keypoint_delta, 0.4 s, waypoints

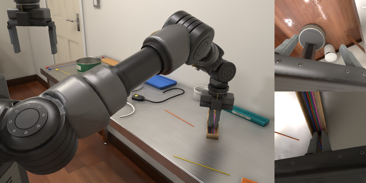R 281 462 773, 0 100 -1, 96 0 -29, 9. L -317 176 740, 0 100 0, 99 0 -11, 110. Camera 484, 0 40 92, 100 0 0

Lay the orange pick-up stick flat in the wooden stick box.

R486465506495500498506500504 L500500500
